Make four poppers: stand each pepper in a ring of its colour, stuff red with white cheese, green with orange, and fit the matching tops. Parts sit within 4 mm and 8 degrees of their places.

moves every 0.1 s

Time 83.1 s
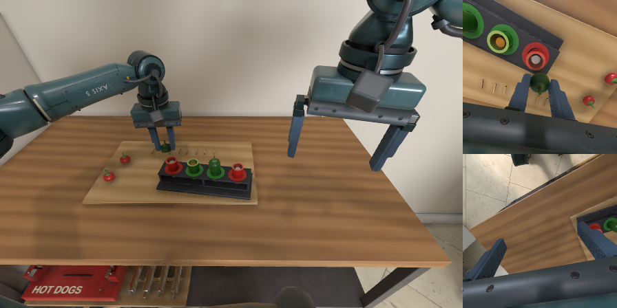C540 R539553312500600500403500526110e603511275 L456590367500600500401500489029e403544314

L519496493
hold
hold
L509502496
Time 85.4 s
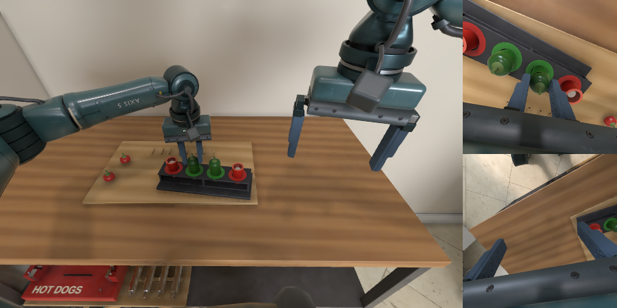C540 R539553312500600500403500526110e603511275 L475596359500600500401500490030e411547319

hold
hold
hold
L500491501
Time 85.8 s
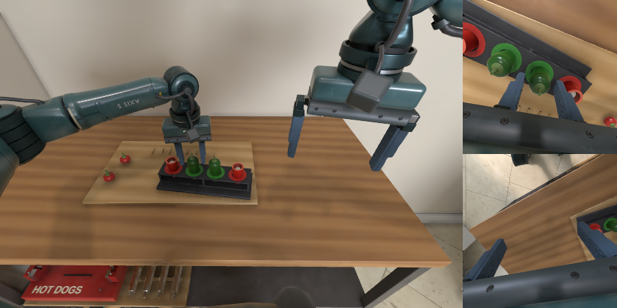C540 R539553312500600500403500526110e603511275 L475596359500600500401500489045e411547318

L500476501
L493465501
L479464501
L464478502
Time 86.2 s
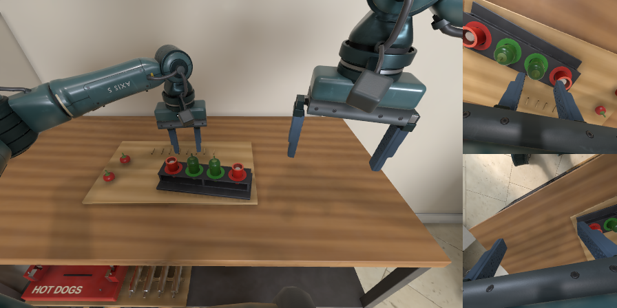C540 R539553312500600500403500526110e603511275 L471584359500600500401500490045e408543318

L452498502
L447514501
L445519501
L445519502
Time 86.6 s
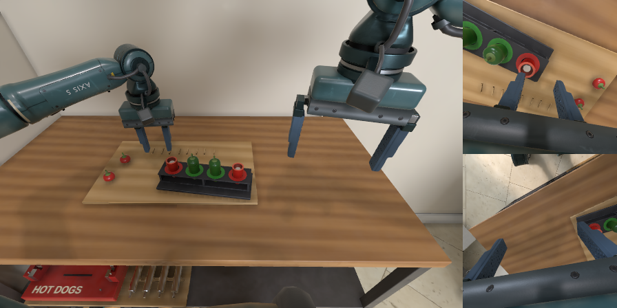C540 R539553312500600500403500526110e603511275 L454586360500600500401500490045e395544309

L445519502
L445519502
L445518502
L447518501
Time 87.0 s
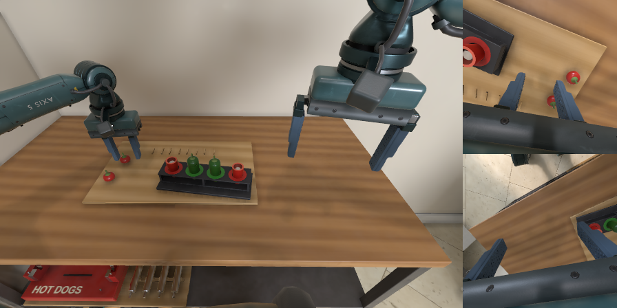C540 R539553312500600500403500526110e603511275 L428595361500600500401500490045e385545298

L451518501
L460516501
L473515501
L486511500
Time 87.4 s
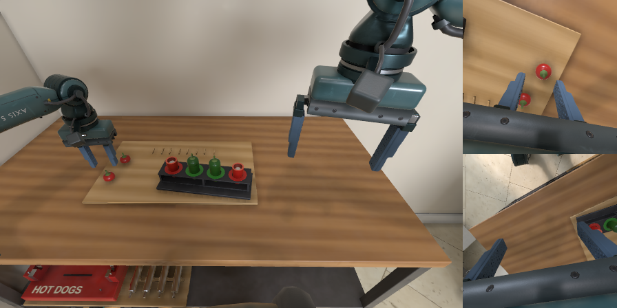C540 R539553312500600500403500526110e603511275 L412602362501600499401501490045e381545292

L495506500
hold
hold
L501507500
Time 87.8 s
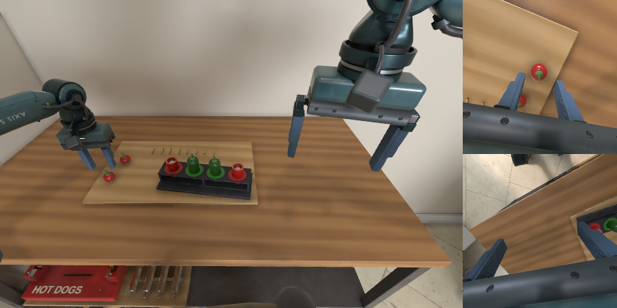C540 R539553312500600500403500526110e603511275 L410603362500600500401500490045e381546292

L501515500
L501519500
L500518500
L500515500
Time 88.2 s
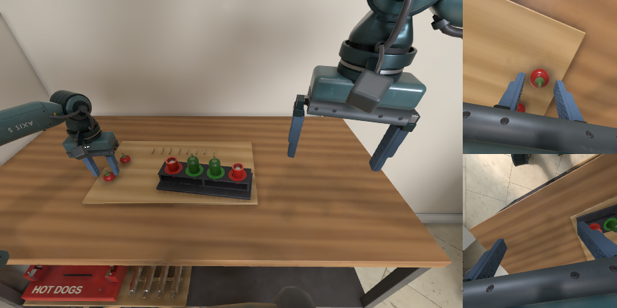C540 R539553312500600500403500526110e603511275 L411610362500600499401500489045e381547292

L500512499
L500507500
hold
hold
hold
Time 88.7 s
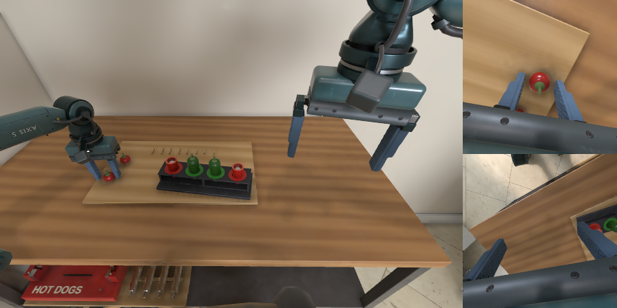C540 R539553312500600500403500526110e603511275 L411613362501600499401500489045e381548293

L500500500501500500484
hold
hold
hold
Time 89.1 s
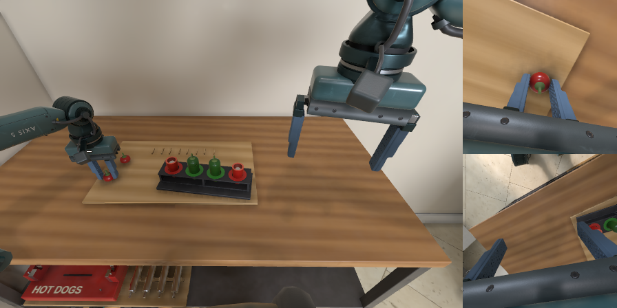C540 R539553312500600500403500526110e603511275 L411613362501600500401501490031e381548292

L500500500500500500497
hold
L506494500
L517485500e503494506
L531477501
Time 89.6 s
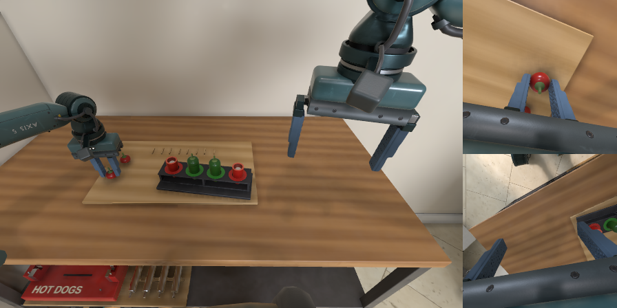C540 R539553312500600500403500526110e603511275 L415609362500600500401500490030e382547293

L542474501
L548474500499500500500
L551475500
L551475501
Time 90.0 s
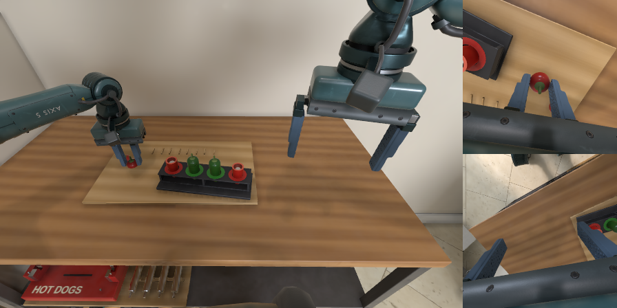C540 R539553312500600500403500526110e603511275 L435599362500600500401500490030e387546300

L551476501
L550478501
L548482500
L539490500
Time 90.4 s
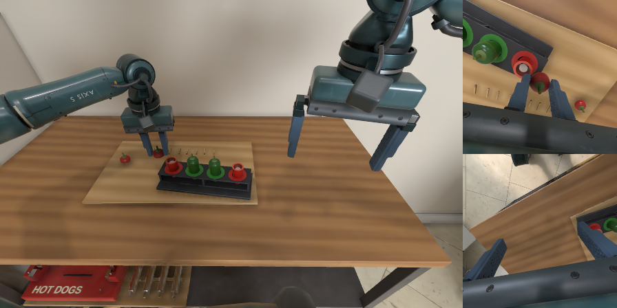C540 R539553312500600500403500526110e603511275 L454590361500600500401500490030e397545310

L527500500
L514505500
hold
L501501500
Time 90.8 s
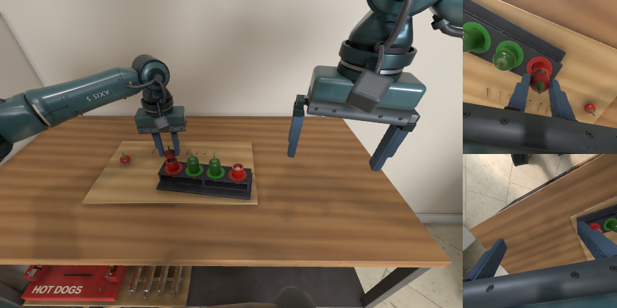C540 R539553312500600500403500526110e603511275 L460591361500600500401500489030e402545313

hold
hold
L500506500
L499512500
L499513500
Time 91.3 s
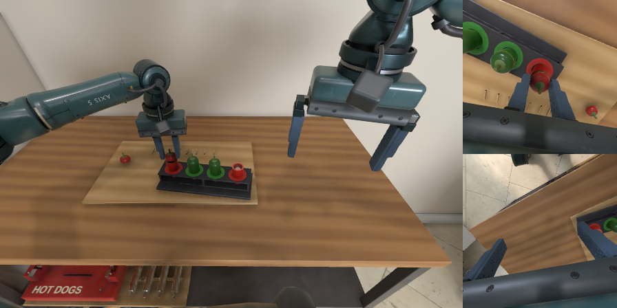C540 R539553312500600500403500526110e603511275 L460594361500600500401500490030e401546313

L499509500
L500505499
hold
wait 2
L500501500500500500515
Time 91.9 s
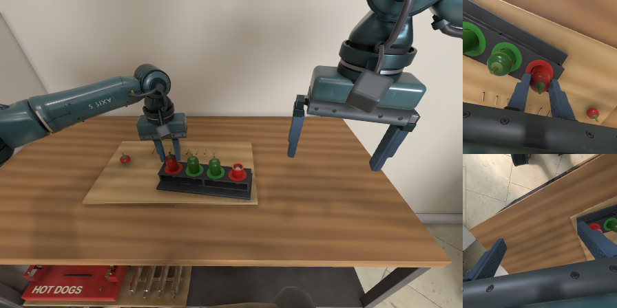C540 R539553312500600500403500526110e603511275 L460595361500600500401500489030e401547313

hold
hold
hold
L500500500
hold
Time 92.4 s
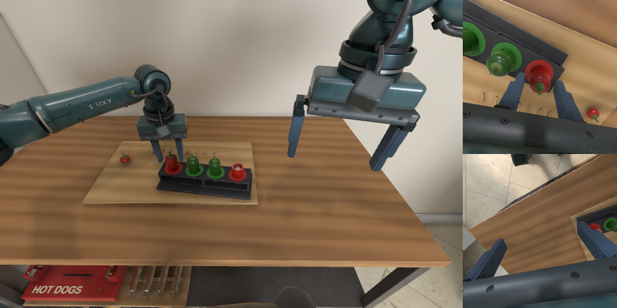C540 R539553312500600500403500526110e603511275 L460596361500600500401500490045e401547313

L500492500
L500478501e500488501
L494467504
L482466508
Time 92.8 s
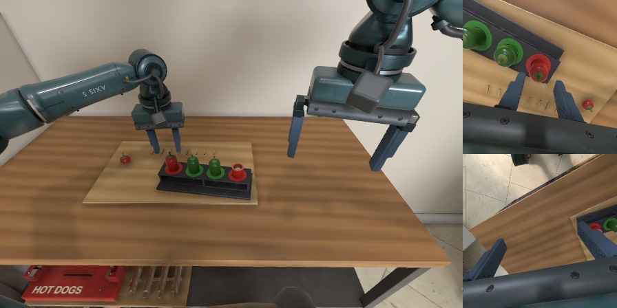C540 R539554312500600500403500526110e603511275 L458587362500600500401500490045e401544313

L470480513
L460501518
L454517520
L452523520
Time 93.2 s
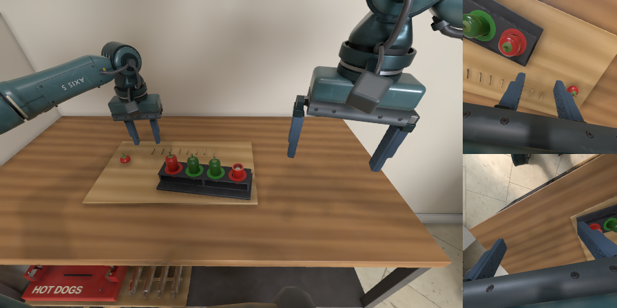C540 R539554312500600500403500526110e603511275 L442587370500600500401500490045e397543310

L453523520
L454523519
L455522519
L458522518
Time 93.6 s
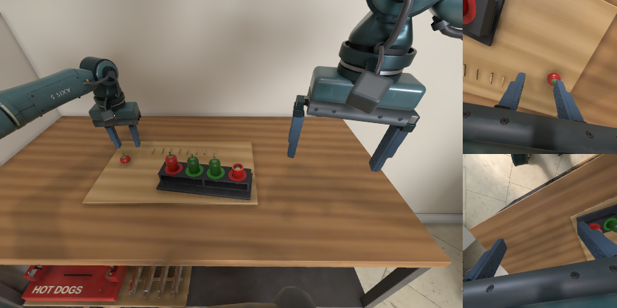C540 R539554312500600500403500526110e603511275 L423597378501600499401501489045e394545308

L467520514
L479517509501500501500
L489512505
hold
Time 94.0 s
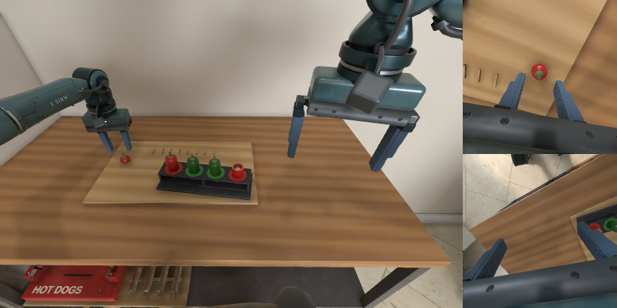C540 R539554312500600500403500526110e603511275 L415603382500600500401500489045e395547308

hold
hold
hold
L501507500
L501515500
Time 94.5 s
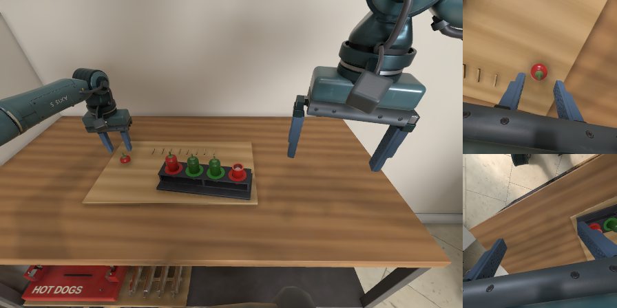C540 R539554312500600500403500526110e603511275 L415603382500600500401500489045e395548308

L501519500
L500518500
L500515500
L500512500
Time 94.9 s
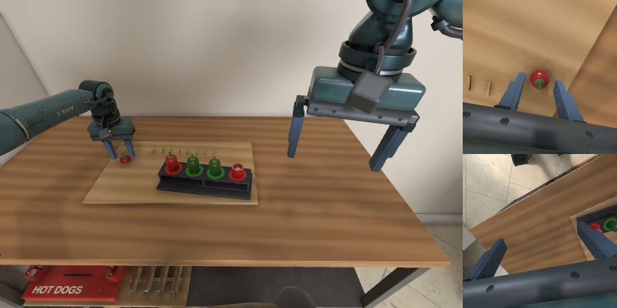C540 R539554312500600500403500526110e603511275 L416611382500600500401500489045e396550308

L500507500
hold
hold
hold
L500500500500500500484
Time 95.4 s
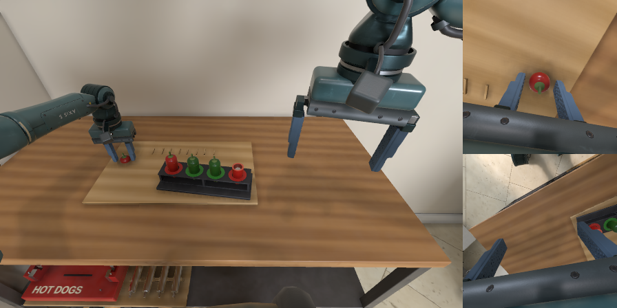C540 R539554312500600500403500526110e603511275 L416613382500600500401500489045e396551309

hold
hold
hold
hold
hold
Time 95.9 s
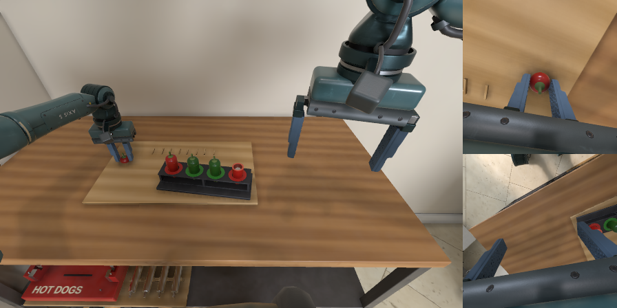C540 R539554312500600500403500526110e603511275 L416613382500600500401500489030e396551309

L501491500
L502477500
L507462499
L515455496
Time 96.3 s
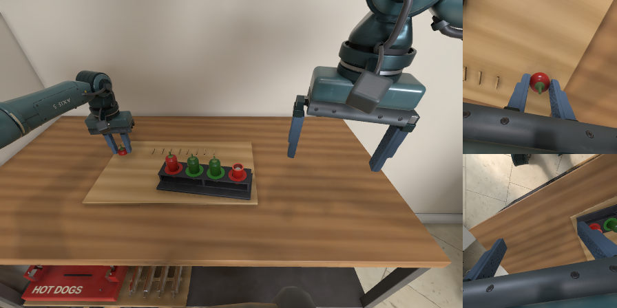C540 R539554312500600500403500526110e603511275 L417602381500600500401500490030e396548308

L527457493
L539466489
L549477487499500499500
L553486486e510493509
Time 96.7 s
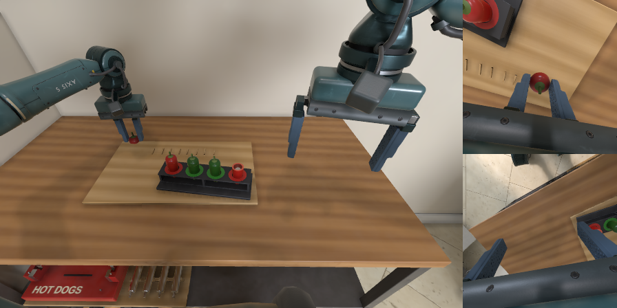C540 R539554312500600500403500526110e603511275 L434589376500600500401500489030e396544310

L554491485e513494511
L554492484e515499511
L555492484e519501513
L554493485e521498514
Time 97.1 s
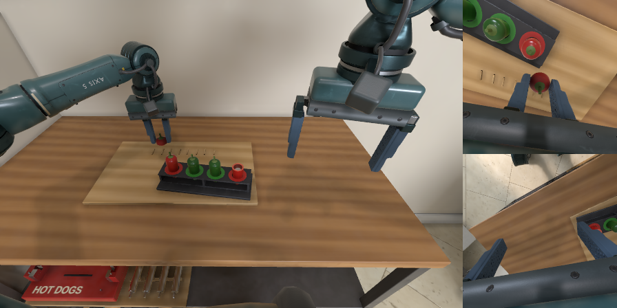C540 R539554312500600501403500526110e603511275 L456586369500600500401500489030e403544314

L555493485
L555493484
L555491484
L554492484
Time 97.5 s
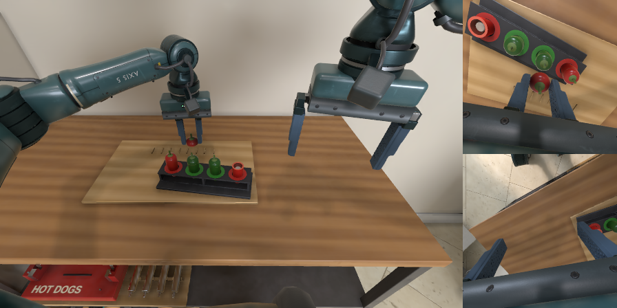C540 R539553312500600500403500526110e603511275 L478582362500600500401500489030e414541320

L554493485
L554495485
L550503486
L543515487
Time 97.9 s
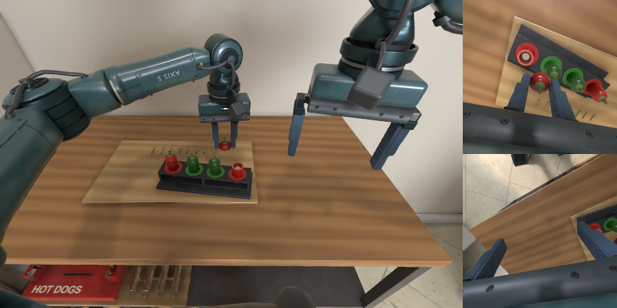C540 R539553312500600500403500526110e603511275 L499582356500600500401500489030e429540326

L531523491
L517525495
L506518498
L500509499
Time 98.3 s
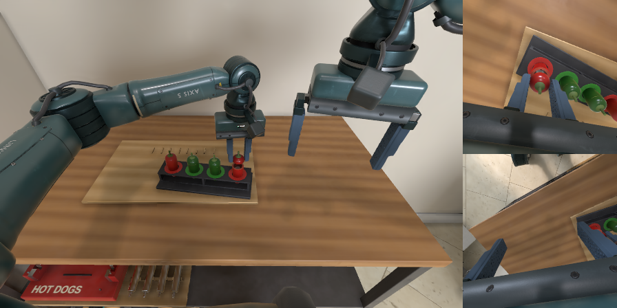C540 R539553312500600500403500526110e603511275 L506590354500600500401500489030e436544326

L500502500
hold
hold
L499506500
L499512500
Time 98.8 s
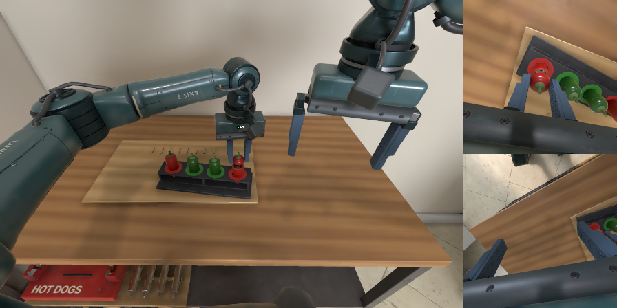C540 R539553312500600500403500526110e603511275 L506591354500600500401500489030e435545326

L499513500
L499509500
L500504500
L500502500
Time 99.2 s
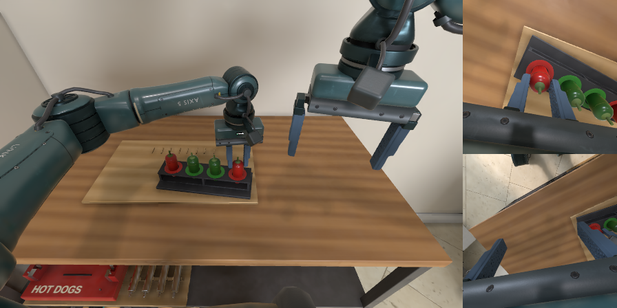C540 R539553312500600500403500526110e603511275 L506595354500600500401500489030e435547326

hold
hold
L500501500500500500522
hold
hold
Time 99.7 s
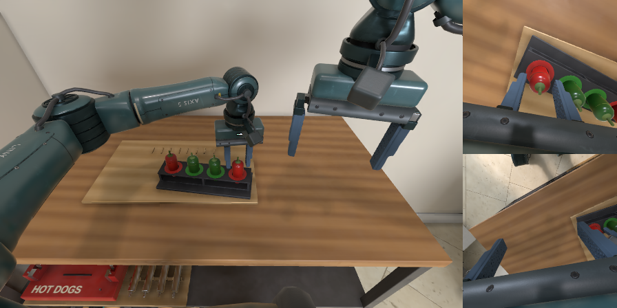C540 R539553312500600500403500526110e603511275 L506595354500600500401500489046e435547326

hold
hold
hold
L500494500
L500482500
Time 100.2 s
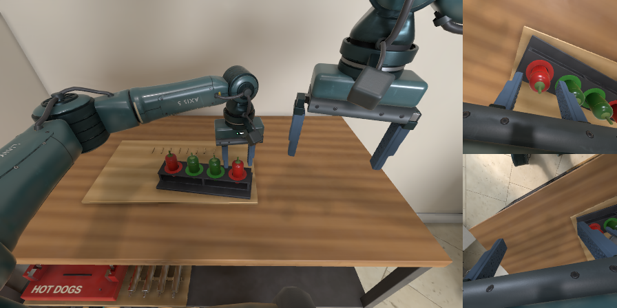C540 R539553312500600500403500526110e603511275 L506593354500600500401500489052e435547326

L500468501
L499459502
L495457507
L488459515
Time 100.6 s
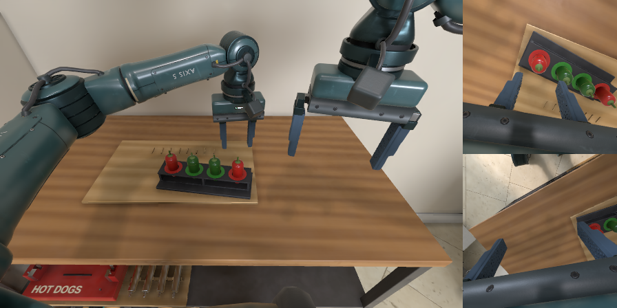C540 R539553312500600500403500526110e603511275 L504577356500600501401500490052e435539327

L482466520
L479476522
L481484520e494484498
L486489516e496484498
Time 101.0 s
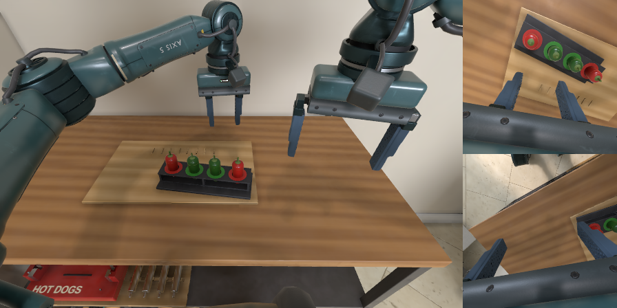C540 R539553312500600500403500526110e603511275 L497568364500600500401500490052e434534326

L491493510e498490499
Le500497500
hold
hold
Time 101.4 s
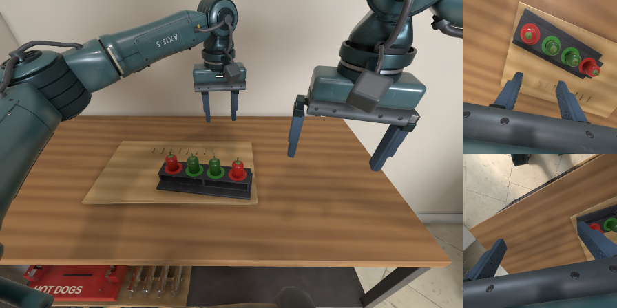C540 R539553312500600500403500526110e603511275 L495567366500600500401500490052e433531326

hold
hold
hold
hold
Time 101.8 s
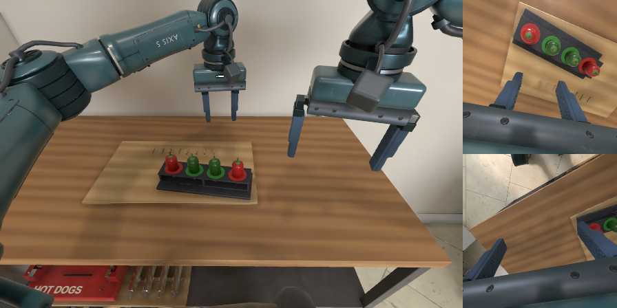C540 R539553312500600500403500526110e603511275 L495567366500600500401500490052e433531326

hold
